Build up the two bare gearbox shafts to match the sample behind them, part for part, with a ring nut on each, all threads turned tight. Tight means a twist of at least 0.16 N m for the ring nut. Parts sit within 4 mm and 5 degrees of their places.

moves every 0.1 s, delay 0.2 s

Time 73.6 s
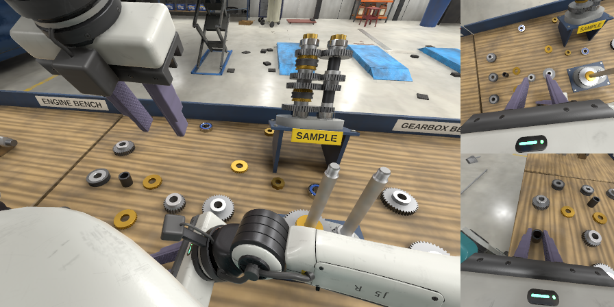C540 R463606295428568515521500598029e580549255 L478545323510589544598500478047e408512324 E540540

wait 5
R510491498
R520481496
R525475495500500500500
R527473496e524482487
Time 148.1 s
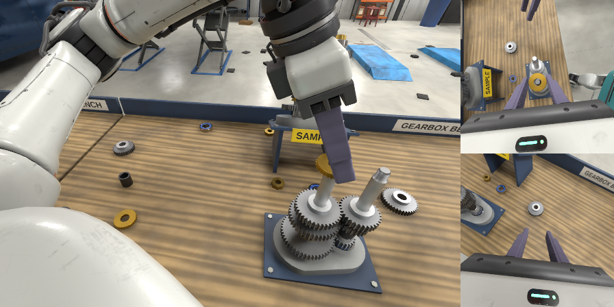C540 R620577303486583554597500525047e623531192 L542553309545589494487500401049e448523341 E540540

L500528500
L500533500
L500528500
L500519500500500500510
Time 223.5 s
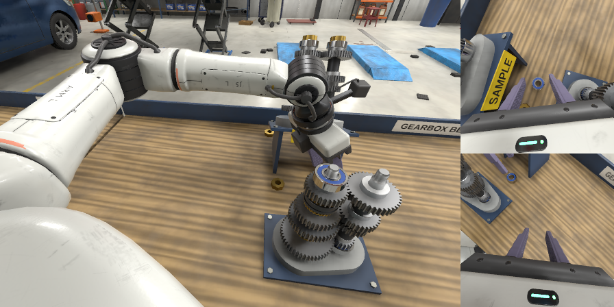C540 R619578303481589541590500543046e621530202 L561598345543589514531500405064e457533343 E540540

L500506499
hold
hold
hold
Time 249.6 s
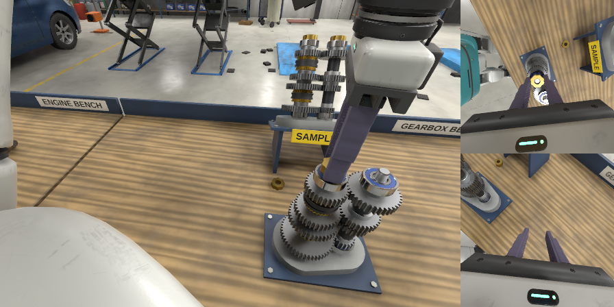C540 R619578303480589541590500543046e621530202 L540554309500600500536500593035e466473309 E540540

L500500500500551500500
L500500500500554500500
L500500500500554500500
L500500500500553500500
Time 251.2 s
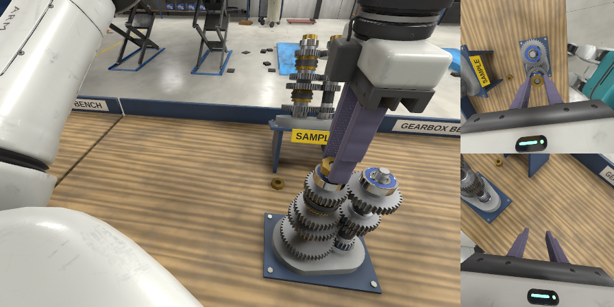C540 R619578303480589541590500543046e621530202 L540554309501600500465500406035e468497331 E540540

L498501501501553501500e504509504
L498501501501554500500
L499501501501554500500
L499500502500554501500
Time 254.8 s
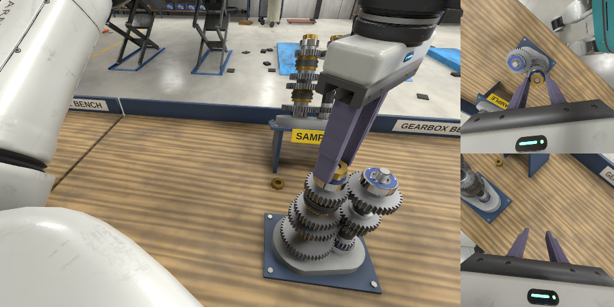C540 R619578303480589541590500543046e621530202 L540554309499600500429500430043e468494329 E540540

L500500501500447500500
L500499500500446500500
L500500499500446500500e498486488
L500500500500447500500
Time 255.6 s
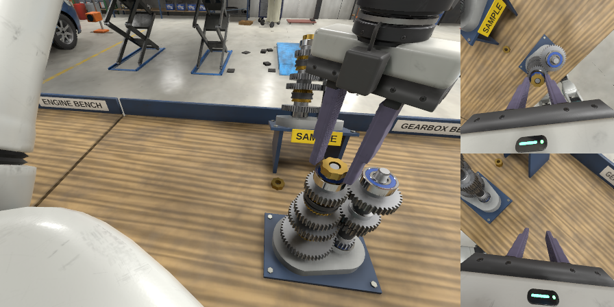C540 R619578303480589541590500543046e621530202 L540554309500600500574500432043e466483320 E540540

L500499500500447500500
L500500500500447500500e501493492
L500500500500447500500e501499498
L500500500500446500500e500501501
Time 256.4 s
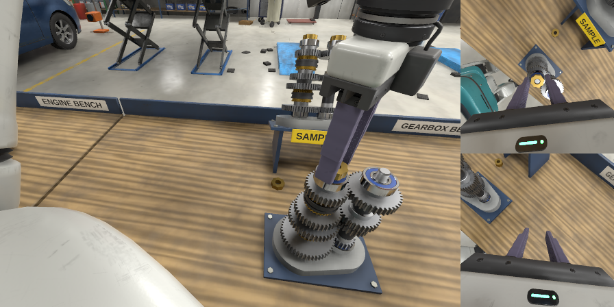C540 R619578303480589541590500543046e621530202 L540554309500600500564500577043e466475311 E540540

hold
hold
L500500500500501500460
L500500500500500500460
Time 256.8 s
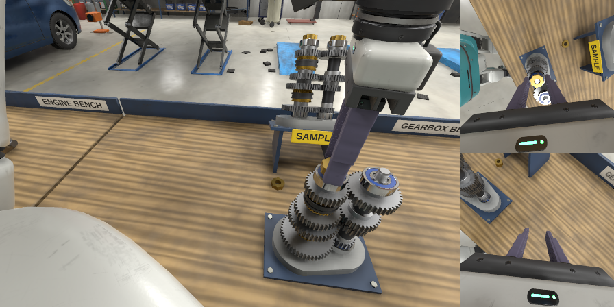C540 R619578303480589541590500543046e621530202 L540554309500600500536500593043e466472307 E540540

L500500500500500500460
hold
L500500500500500500465
hold
L500500500500509500500
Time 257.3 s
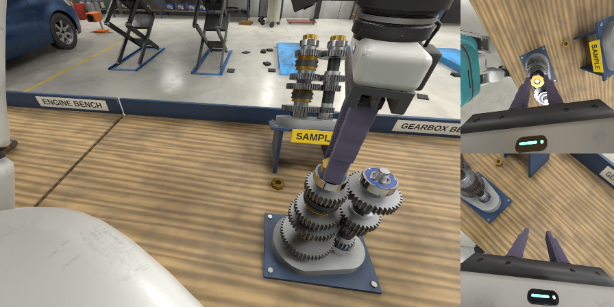C540 R619578303480589541590500543046e621530202 L540554309500600500536500593035e466472307 E540540

L500500500500529500500
L500500500500546500500
L500500500500553500500
L500500500500554500500
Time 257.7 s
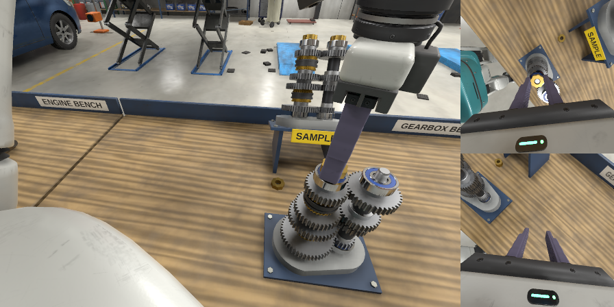C540 R619578303480589541590500543046e621530202 L540554309500600500562500579035e466474310 E540540

L500500500500554500500
L500500500500554500500
L499500500500553500500
L499500499500553500500
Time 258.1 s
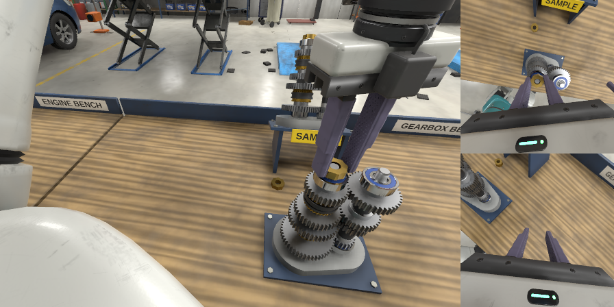C540 R619578303480589541590500543046e621530202 L540554309500600500600500509035e466480318 E540540

L499500499500554500500e501512511
L499500500500554500500
L499500500500554500500
L498500500500553500500
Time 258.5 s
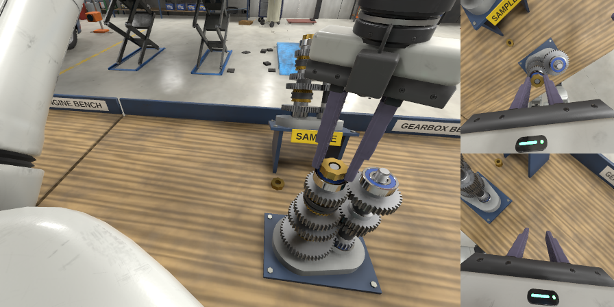C540 R619578303480589541590500543046e621530202 L540555309500600500575500434035e466487324 E540540

L498500500500553501500e502512507
L498500500500554501500
L498500500500554501500
L498500501500554501500e503511507
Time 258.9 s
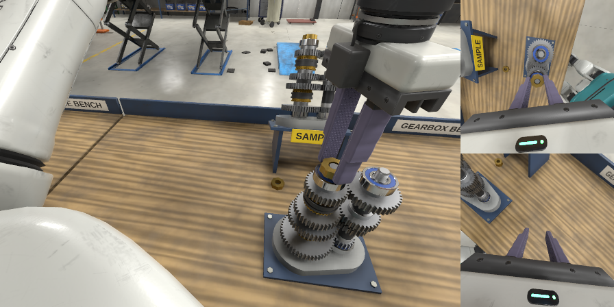C540 R619578303480589541590500543046e621529202 L540554309501600500505500400035e467493328 E540540

L498500501500554501500
L498500501500553501500
L498500501500553500500
L498500501500554500500e503509504
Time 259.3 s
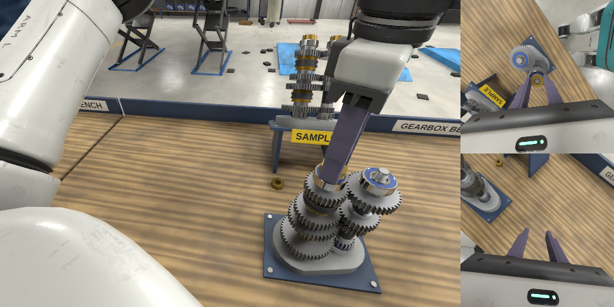C540 R619578303480589541590500543046e621530202 L540555309500600500430500428035e469498331 E540540

L499500502501554501500
L499500502501553500500
L499500502501553500500
L499500502501554500500e501500500
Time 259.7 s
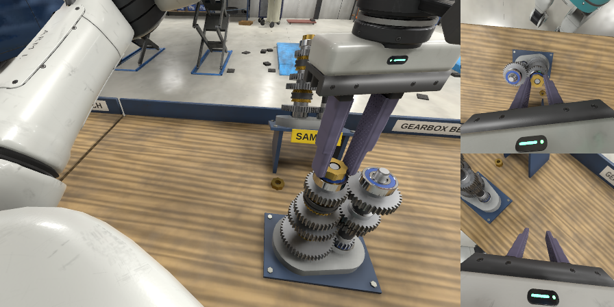C540 R619578303480589541590500543046e621530202 L540555309500600500400500501035e470503334 E540540

L499500502501554500500e499497499
L500500501501553500500e501501500
L500500501501554500500e500498499
L500500501501554500500
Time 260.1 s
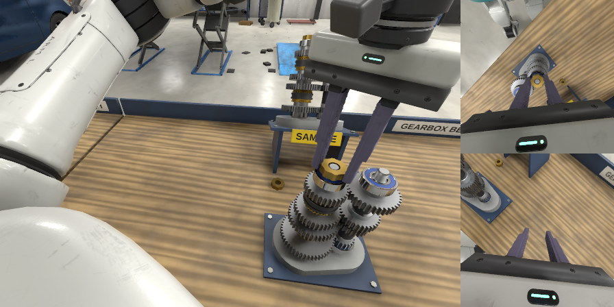C540 R619578303480589541590500543046e621530202 L540555309500600500439500579035e471506334 E540540

L500500501501554500500e503506502
L500500501500545500500
L500500501500524500500
L500500501501507500500
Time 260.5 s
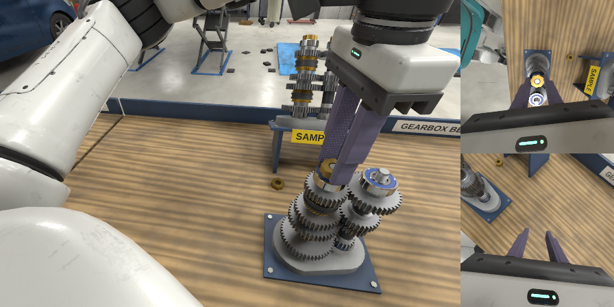C540 R619578303481589541590500543046e621530202 L540555309500600500504500600035e472507335 E540540

hold
hold
L500500501500500500510
L500500501500500500509
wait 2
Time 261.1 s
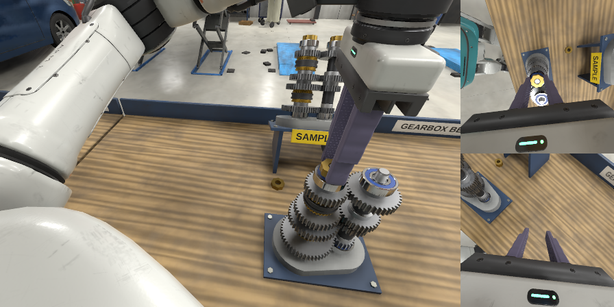C540 R619578303480589541590500543046e621530202 L540555309500600499518501598035e472509335 E540540

L500500500
hold
L500500499500491500500
L500500500500471500500
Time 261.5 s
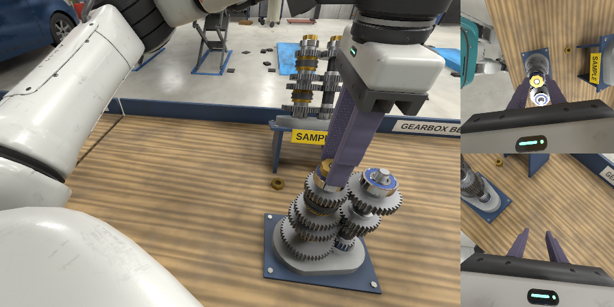C540 R619578303480589541590500543046e621530202 L540555309500600500518500598044e472509335 E540540

L500500500500454500500e496489496
L500500500500447500500
L500500500500446500500
L500500500500446500500e496488495
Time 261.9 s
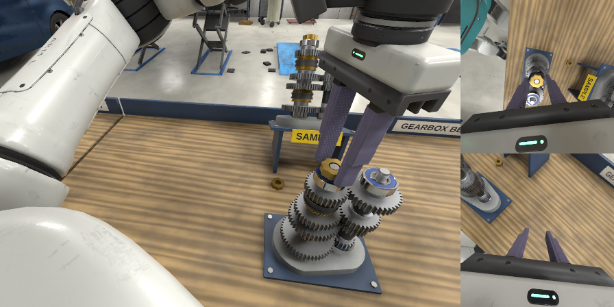C540 R619578303480589541590500543046e621530202 L540555309500600500469500595044e471506334 E540540

L500500499500446500500
L500499499500446500500
L500500500499447500500e496488495
L500500501499447500500
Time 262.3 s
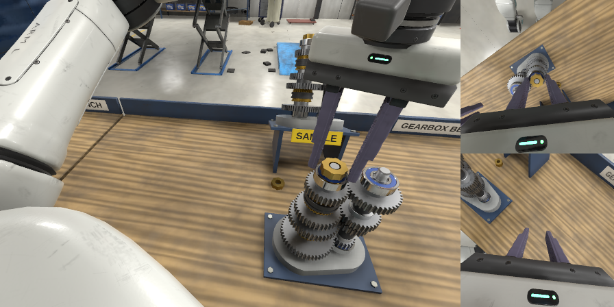C540 R619578303480589541590500543046e621530202 L540555309500600500410500543044e470501332 E540540

L500500500500446500500
L500500500500446500500e496487492
L500500500500447500500
L500499500500447500500
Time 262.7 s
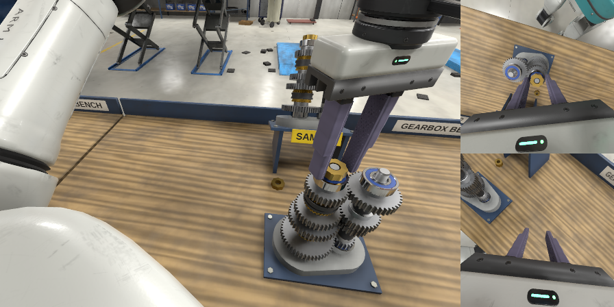C540 R619578303480589541590500543046e621530202 L540555309499600500411499455044e468494329 E540540

L500500500500446500500
L500500500500446500500e496485490
L500500499500447500500
L500500500501447500500
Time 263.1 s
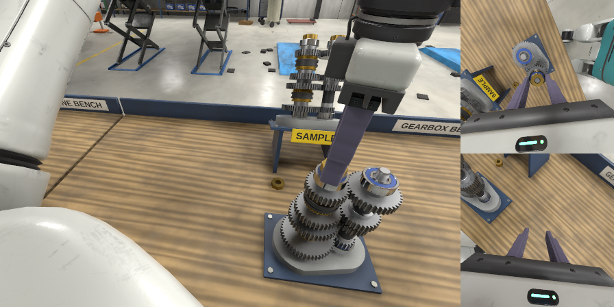C540 R619578303480589541590500543046e621530202 L540555309500600500462499407044e467491327 E540540

L500500500501446500500e497485488
L500500500500446499500
L500500500500447500500
L500500500500447500500e500485484
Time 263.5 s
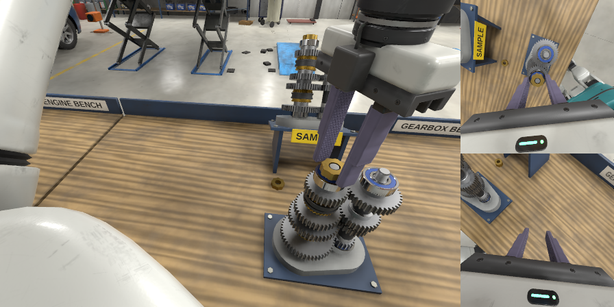C540 R619578303480589541590500543046e621530202 L540555309500600500541500409044e466484321 E540540

L501499500500446500500
L500499500500446500500
L500500501500447500500e500493491
L500500500500447500500e500499498
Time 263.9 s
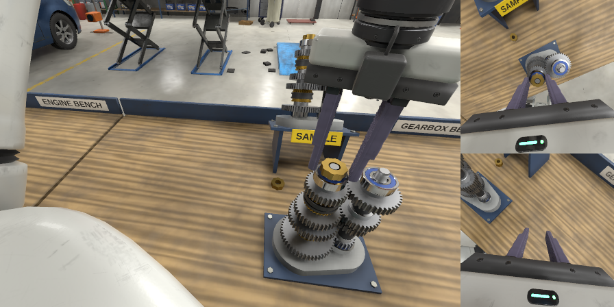C540 R619578303480589541590500543046e621530202 L540555309500600500594500467044e466478315 E540540

L500500500500446500500e500500500
L500500500500446500500e500498497
L500500500500447500500e501498498
L500500500500447500500
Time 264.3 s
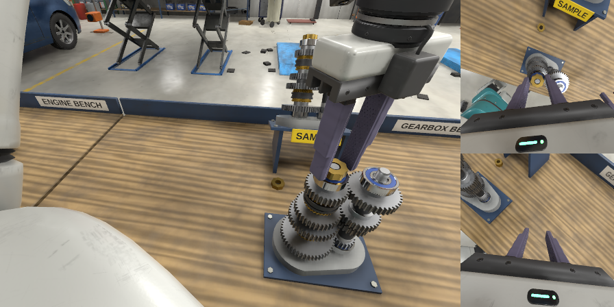C540 R619578303480589541590500543046e621530202 L540555309500600500589500546044e466476313 E540540

L500500500500455500500
L500500500500475501500
L500500500
hold
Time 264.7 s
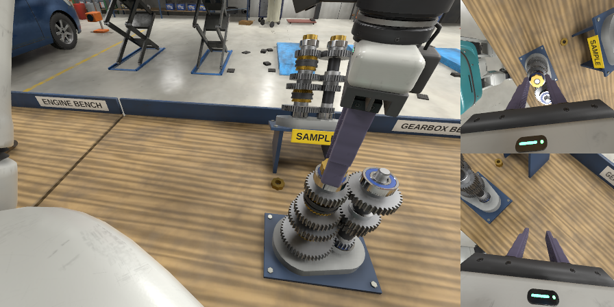C540 R619578303481589541590500543046e621530202 L540555309500600500537500593044e466473309 E540540

L500500500500500500460
L500500499500500500460
L500500500500501500460
hold
L500500500500500499460
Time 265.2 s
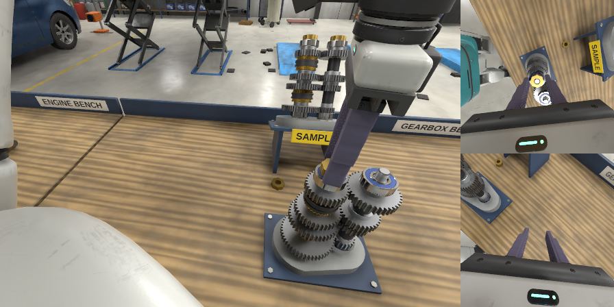C540 R619578303480589541590500543046e621530202 L540555309500600500536500593044e466473309 E540540

hold
L500500500500508500500
L500500500500529500500
L500500500500547500500
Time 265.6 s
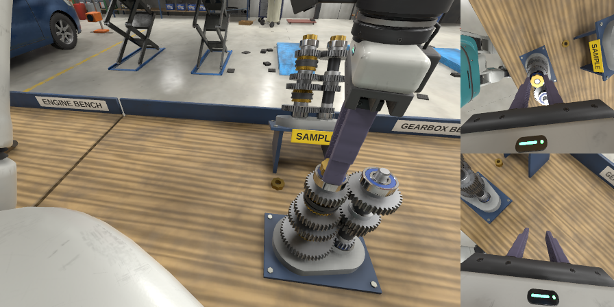C540 R619578303481589541590500543046e621530202 L540555309500600500537500593035e466473309 E540540

L500500500500553500500
L500500500500553500500
L500500500500553500500
L500500500500554500500
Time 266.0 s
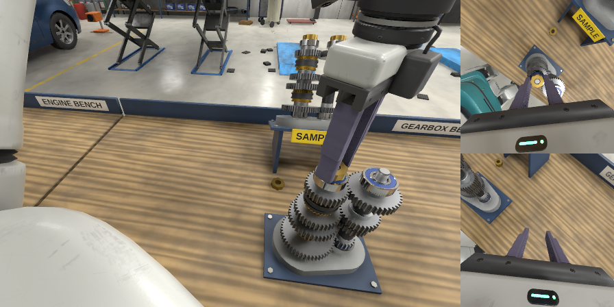C540 R619578303480589541590500543046e621530202 L540555309500600500583500556035e466478315 E540540

L499500500500554500500
L499500500500553500500
L499500500500553500500e501513510
L499500500499554500500
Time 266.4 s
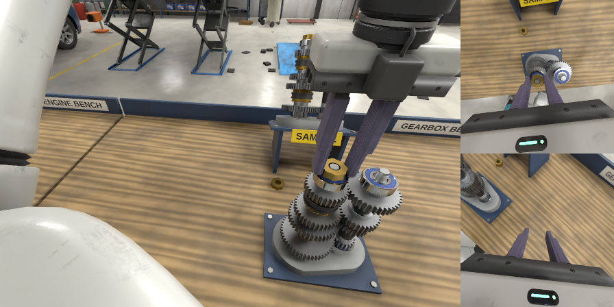C540 R619578303480589541590500543046e621530202 L540555309500600500598500479035e466485322 E540540

L499500500500554500500
L499500500500554500500
L498500500500554500500e503511508
L498500500500553501500
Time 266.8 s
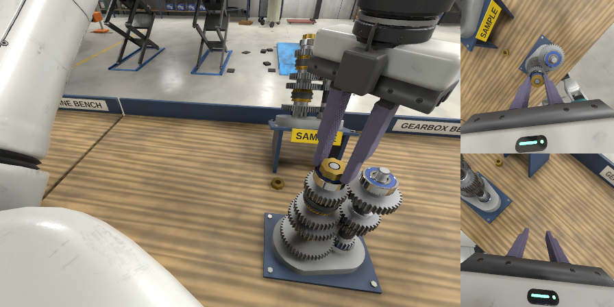C540 R619578303480589541590500543046e621529202 L540555309500600500552500415035e467491327 E540540

L498500500500553501500
L498500501500554501500
L498500501500554501500e503510505
L498500501500553500500
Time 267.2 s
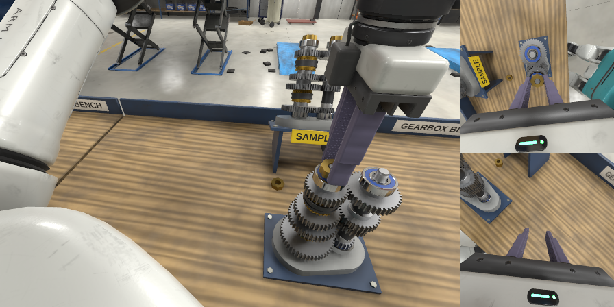C540 R619578303480589541590500543046e621530202 L540555309500600500474500403035e468497330 E540540

L498500501500553500500
L498500501501554501500
L499500501501554501500e504509503
L499500501501554500500
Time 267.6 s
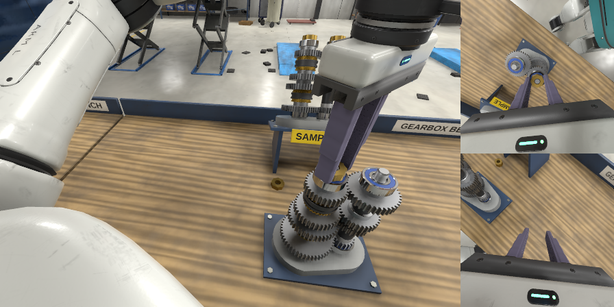C540 R619578303480589541590500543046e621530202 L540555309501600499412500452035e470502333 E540540

L499500502500554500500e502507502
L499500502500554500500e500499500
L499500501501553500500
L499500501501553500500e499497499
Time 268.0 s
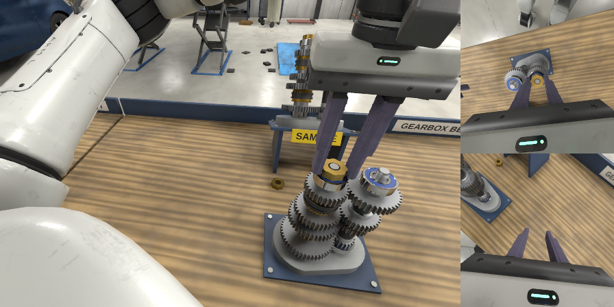C540 R619578303480589541590500543046e621530202 L540555309500600499405500531035e471506334 E540540

L500500501501554500500e499496498
L500500501501554500500
L500500501500554500500
L500500501500545500500
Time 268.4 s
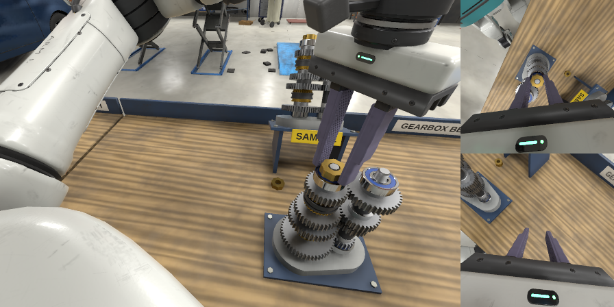C540 R619578303480589541590500543046e621530202 L540555309500600500457500590035e471505334 E540540

L500500501501524500500
L500500501501507500500
hold
L500500501500500500500
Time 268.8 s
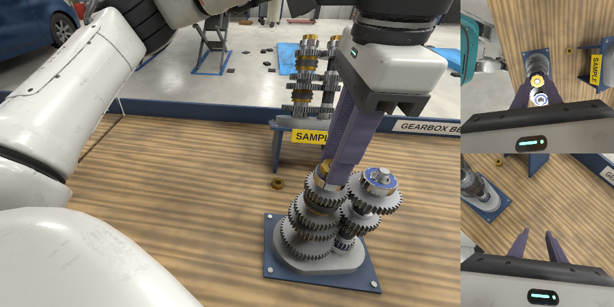C540 R619578303480589541590500543046e621530202 L540555309500600500517500599035e473509335 E540540

hold
hold
L500500501500499500510
L500500501500499500508
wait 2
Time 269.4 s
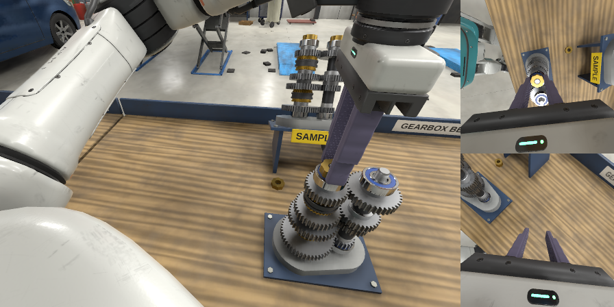C540 R619578303480589541590500543046e621530202 L540555309500600500518500598035e473510336 E540540

L500500499500492500500
L500500499500471500500e497491497
L500500499500454500500
L500500500500448500500
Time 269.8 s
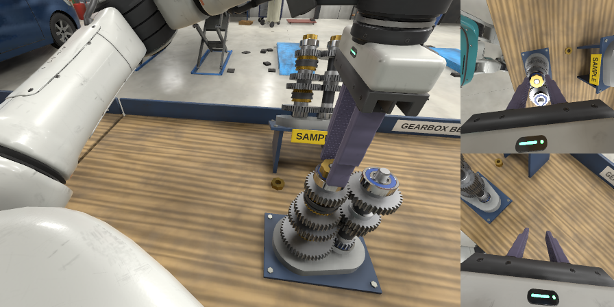C540 R619578303480589541590500543046e621530202 L540555309500600500513500599043e473509335 E540540

L500500500500447500500e496488496
L500500500500446500500
L500500499500446500500
L500500500500447500500e496489495
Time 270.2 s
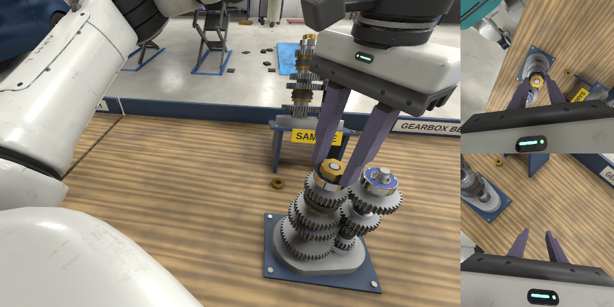C540 R619578303480589541590500543046e621530202 L540555309500600500443500582043e471504334 E540540

L500499500500447500500
L500499500499447500500
L500500500499447500500e496488494
L500500500500447500500
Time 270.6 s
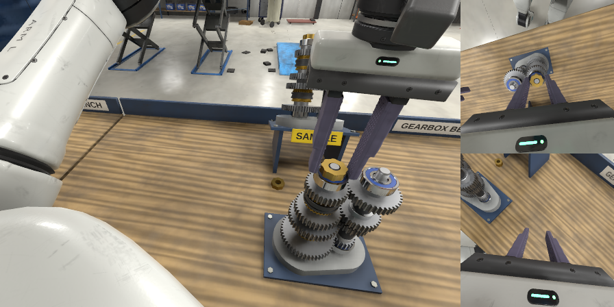C540 R619578303480589541590500543046e621530202 L540555309500600501401500515043e469499332 E540540

L500500500500447500500
L500500500500446500500e496487493
L500500500500446500500
L500500500501447500500
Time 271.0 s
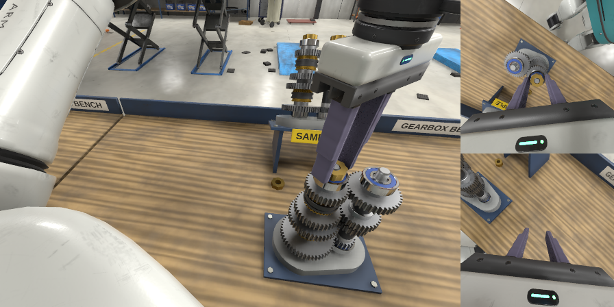C540 R619578303480589541590500543046e621529202 L540555309500600500427499432043e468493328 E540540

L500500500500447500500e496486490
L500500500500447499500
L500499500500447499500
L500500500500447500500e499486487
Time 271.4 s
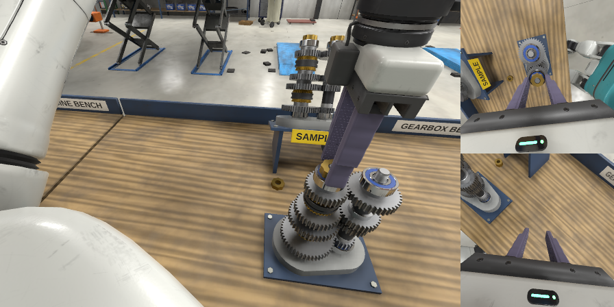C540 R619578303480589541590500543046e621530202 L540555309499600500489500401043e467489325 E540540

L500500500500447500500
L501500500500447500500
L500500500500447500500
L500500500500447500500e501484482
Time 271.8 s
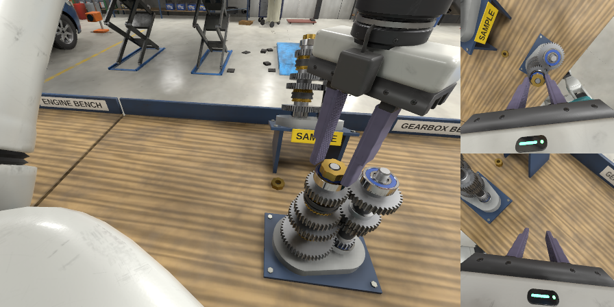C540 R619578303480589541590500543046e621530202 L540555309500600500564500423043e465482320 E540540

L500499499500455500500
L500499500500475500500
hold
hold
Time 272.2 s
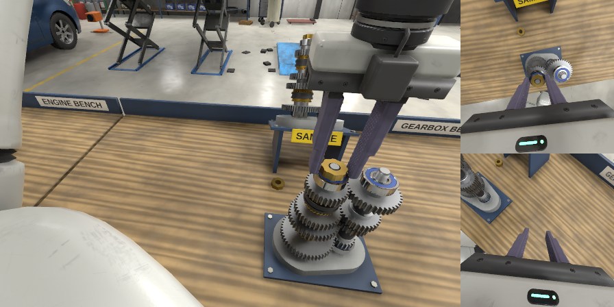C540 R619578303480589541590500543046e621530202 L540555309500600500599500488043e465476313 E540540

L500500500500501500460
L500500499500500500460
L500500500500500500460
hold
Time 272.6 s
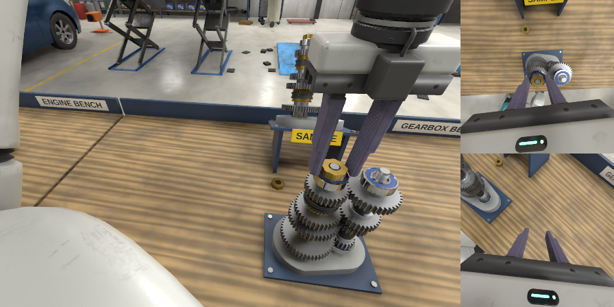C540 R619578303480589541590500543046e621530202 L540555309500600500600500495043e466476313 E540540

L500500500500500500464
hold
hold
hold
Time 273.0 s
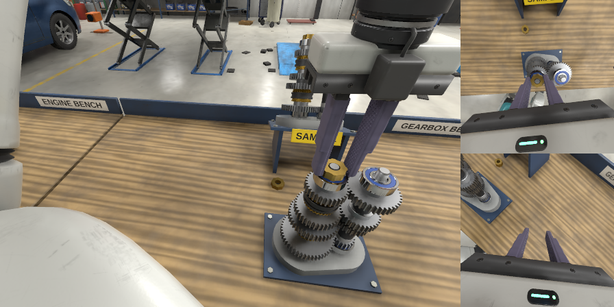C540 R619578303480589541590500543046e621530202 L540555309500600500600500495035e466476313 E540540

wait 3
L499500500500522500500
L499500500500544500500
L499500500500552500500
L499500500500552500500e501513513
L499500500500551500500
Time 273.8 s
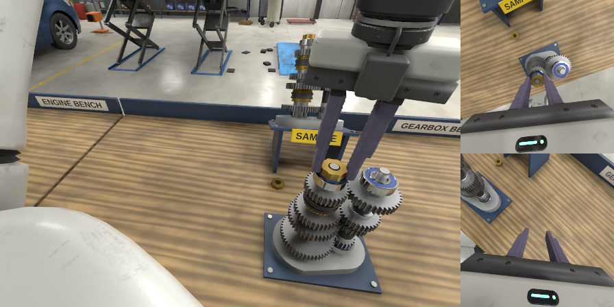C540 R619578303480589541590500543046e621530202 L540555309500600500589500455035e465479316 E540540

L499500500500551500500
L499500500500552500500
L499500500500552500500e502512511
L499500500500552500500
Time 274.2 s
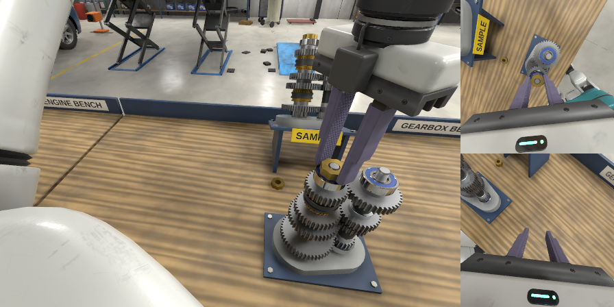C540 R619578303480589541590500543046e621529202 L540555309500600500531500405035e466485322 E540540

L499500501500552500500
L499500501500552500500e503512508
L499500501501552500500
L499500501501552500500
